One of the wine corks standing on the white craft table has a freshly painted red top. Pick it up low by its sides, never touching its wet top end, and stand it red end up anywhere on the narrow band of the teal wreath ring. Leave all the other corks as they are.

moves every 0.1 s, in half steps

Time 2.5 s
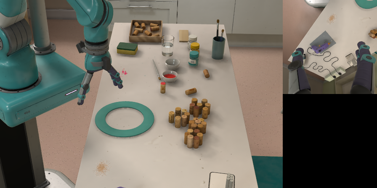C533 R470671513500600500575500566106t500437622i510562623m490562623e423580545

Rt500501500i500499500m500499500
R503502508t500509500i500491500m500491500
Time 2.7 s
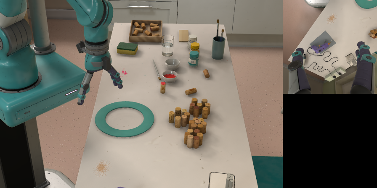C533 R470671513500600500575500566106t500437622i510561623m490561623e423580545

R508506517t500512500i500488500m500488500
R514514535500502500500t500511499i500489499m500489499
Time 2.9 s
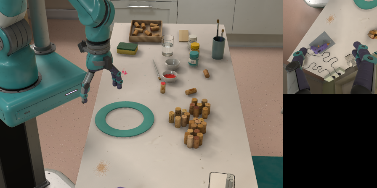C533 R471672516500600500575500566092t500446623i510552624m490552624e424580546

R523522553502504499500t500508499i500490499m500490499
R532528571502506499500t500507500i500489500m500489500
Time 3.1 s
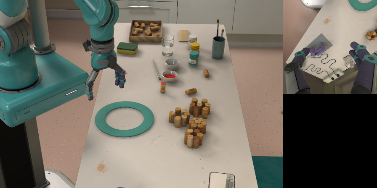C533 R474674523500600500577500564082t500451622i510547623m490547623e425580547

R536534586502506499500t500506500i500488500m500488500
R538536592502506499500t500506500i500488500m500488500
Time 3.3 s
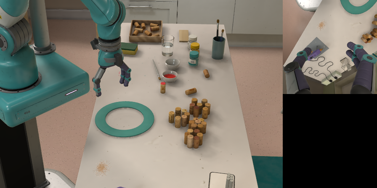C533 R478678532500600500578500562071t500454622i510540623m490540623e428581549

R539538594502508499500t500507500i500488500m500488500
R541540592502508499500t500508500i500488500m500488500
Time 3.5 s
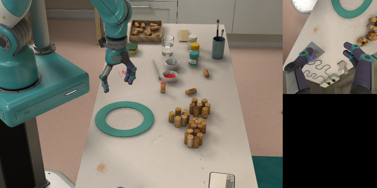C533 R482683542500600500580500560060t500458622i510533623m490533623e432582552

R541540592503506498500t500508500i500490500m500490500
R539540594503506498500t500509500i500495500m500495500
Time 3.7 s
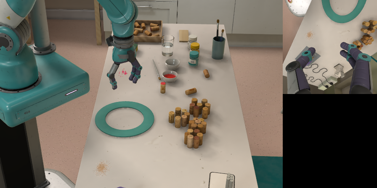C533 R487687553501600501581499558050t500463622i510527623m490527623e437585555

R539540594502506499500t500509500i500496500m500496500
R541540592502506499500t500507500i500499500m500499500
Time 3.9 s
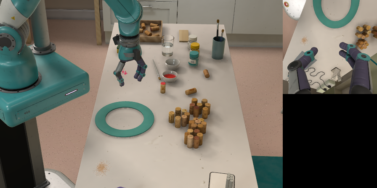C533 R491691563501600500583499556043t500469622i510526623m490526623e443587560

R541542592503506498500t500509498i500490498m500490498
R541542592503508498500t500504500i500499500m500499500
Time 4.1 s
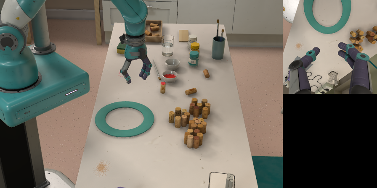C533 R495696573501600501584498554034t500473622i510522623m490522623e448591564

R541542592503508498500t500509499i500494499m500494499
R542544591503506498500t500501501i500503501m500503501
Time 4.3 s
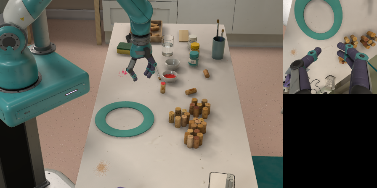C533 R500701583502600502586498552030t500477622i510521623m490521623e452596570

R541546589503506498500
R540546591503506498500
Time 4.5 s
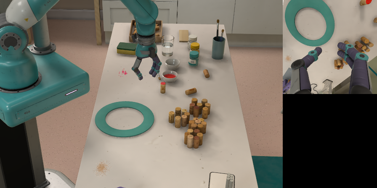C533 R504706593502600502587497550033t500476622i510523623m490523623e457602576

R540548591503506498500i500502500m500502500
R540550588502506499500
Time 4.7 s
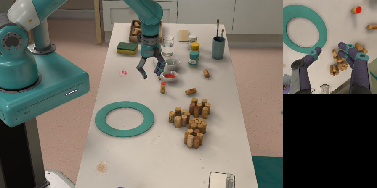C533 R508711603502600502588497548034t500475622i510524623m490524623e460609581

R539552586502506499500
R539554584502506496500
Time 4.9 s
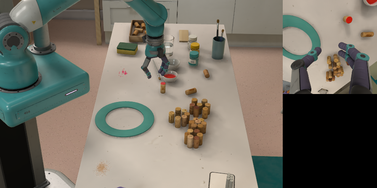C533 R512717612502600502589497546035t500475622i510524623m490524623e463617587

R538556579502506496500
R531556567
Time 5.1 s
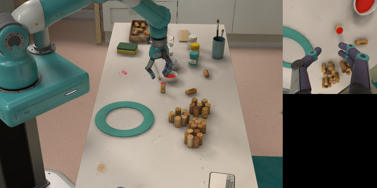C533 R516723620503600502590496544035t500475622i510524623m490524623e465627592

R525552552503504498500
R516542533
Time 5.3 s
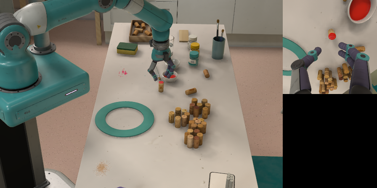C533 R518729625504600503590496543035t500475622i510524623m490524623e466636595

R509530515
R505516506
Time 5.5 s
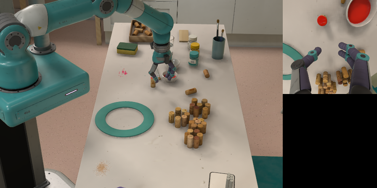C533 R518731627504600503590495543035t500475622i510524623m490524623e467641596

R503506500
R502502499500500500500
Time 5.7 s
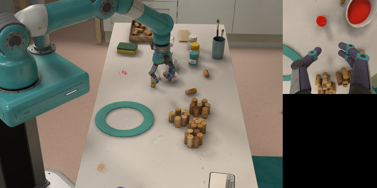C533 R519732627504600503590495543035t500475622i510524623m490524623e467642596

hold
hold
R500498500t500501500i500499500m500499500
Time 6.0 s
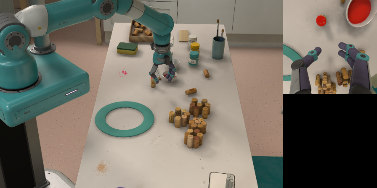C533 R519732627504600503590495543035t500475622i510524623m490524623e467643596

R498498504500504500500
R495496506502510499500
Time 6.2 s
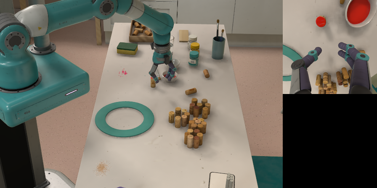C533 R518732627504600503591495541034t500476622i510524623m490524623e467643596

R490496510503516500500
R487494515503522500500
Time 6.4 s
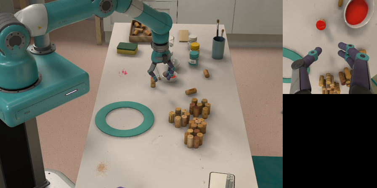C533 R517731628504600504594495534033t500476622i510523623m490523623e466641597

R483494518503528500500
R481492522504532499500
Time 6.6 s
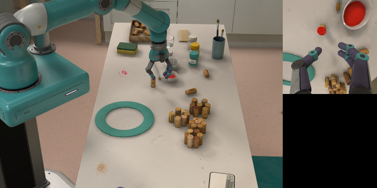C533 R515730631505600505597494523033t500476622i510523623m490523623e465640598

R481492522504532499500
R483496521504532499500
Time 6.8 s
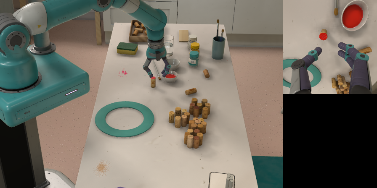C533 R513730633506600506599493511033t500476622i510523623m490523623e464637599

R485498517504528502500
R485500517504524502500
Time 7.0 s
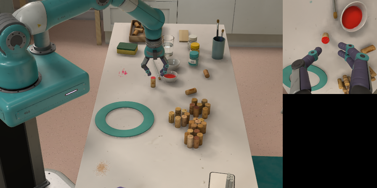C533 R512729635506600507600494501033t500476622i510523623m490523623e463636600

R488502514503520500500
R490504510503518500500
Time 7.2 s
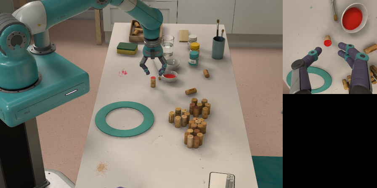C533 R511730636506600507600494493033t500476622i510523623m490523623e463636601

R493512508503512500500
R495524506502508499500
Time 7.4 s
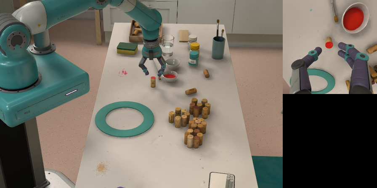C533 R510731637507599508599494489033t500476622i510523623m490523623e462636602

R497536502
R498544501
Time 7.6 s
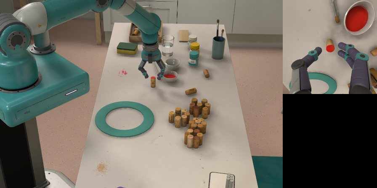C533 R510736637507599508599494488033t500476622i510523623m490523623e462639602

R500542500
R500534500
